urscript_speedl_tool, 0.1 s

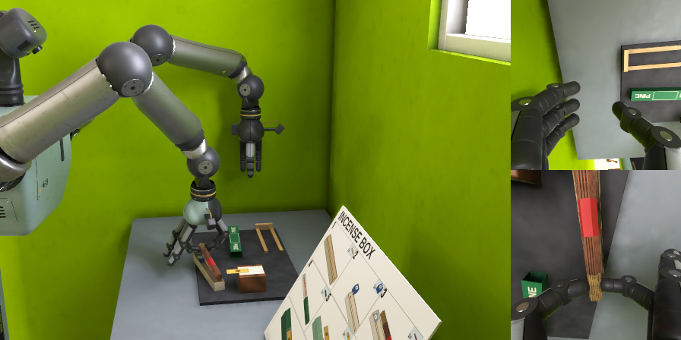R -129 586 1305, -4 100 9, -93 0 -37, 10, tips 0 -16 128, 23 85 143, 0 12 129, -23 83 143. L -14 466 1619, 0 100 0, -1 0 -100, 39, tips 0 29 145, 23 -28 147, 0 -28 147, -23 -28 147. Base. Camera 637, 0 28 96, 100 0 0

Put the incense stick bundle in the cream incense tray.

speedl(in_tool([0.003, 0.000, 0.050, 0.00, 0.00, 0.00]), a=5) # right
rq_move(255) # right
set_thumb([0.000, 0.000, 0.000]) # right
set_index([0.000, 0.000, 0.000]) # right
set_middle([0.000, 0.000, 0.000]) # right
set_ring([0.000, 0.000, 0.000]) # right
speedl(in_tool([0.000, 0.000, 0.000, 0.00, 0.00, 0.00]), a=5) # left
rq_move(176) # left
set_thumb([0.000, 0.000, 0.000]) # left
set_index([0.000, 0.000, 0.000]) # left
set_middle([0.000, 0.000, 0.000]) # left
set_ring([0.000, 0.000, 0.000]) # left
set_base([0.000, 0.000, 0.00])
